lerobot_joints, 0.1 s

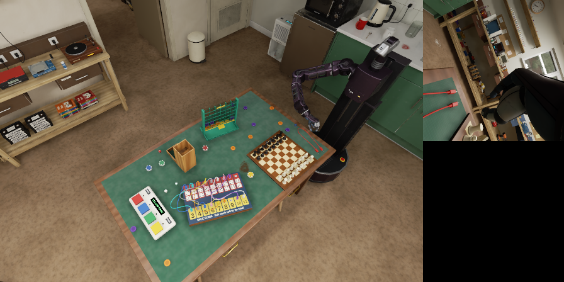R joints 57 47 -75 99 126 -44 -100, 448 -19 150, 26 51 -82, -41 83 39, 12, tips 13 22 105, 13 57 105, 5 36 62, -8 33 56, -18 33 50. Torso joints 664. Base. Camera 1661 387 1472, -35 -47 -81, -80 60 0
{"j1.pos": 56.8, "j2.pos": 46.8, "j3.pos": -75.2, "j4.pos": 99.4, "j5.pos": 126.4, "j6.pos": -43.7, "j7.pos": -99.8, "grip.pos": 14, "thumb_x.pos": 12.8, "thumb_y.pos": 22.2, "thumb_z.pos": 104.5, "index_x.pos": 12.8, "index_y.pos": 56.9, "index_z.pos": 105.3, "middle_x.pos": 5.4, "middle_y.pos": 36.2, "middle_z.pos": 62.3, "ring_x.pos": -8.3, "ring_y.pos": 33.4, "ring_z.pos": 55.6, "little_x.pos": -18.0, "little_y.pos": 33.0, "little_z.pos": 50.0, "t1.pos": 664.1, "forward.pos": 0.0, "left.pos": 0.0, "turn_left.pos": 0.0}

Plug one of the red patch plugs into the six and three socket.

{"j1.pos": 56.6, "j2.pos": 42.7, "j3.pos": -76.2, "j4.pos": 95.9, "j5.pos": 126.3, "j6.pos": -48.0, "j7.pos": -109.6, "grip.pos": 14, "thumb_x.pos": 13.3, "thumb_y.pos": 22.3, "thumb_z.pos": 104.7, "index_x.pos": 12.7, "index_y.pos": 56.6, "index_z.pos": 105.3, "middle_x.pos": 5.4, "middle_y.pos": 36.2, "middle_z.pos": 62.5, "ring_x.pos": -8.3, "ring_y.pos": 33.4, "ring_z.pos": 55.6, "little_x.pos": -17.4, "little_y.pos": 33.1, "little_z.pos": 49.6, "t1.pos": 663.9, "forward.pos": -0.1, "left.pos": 0.1, "turn_left.pos": 0.0}
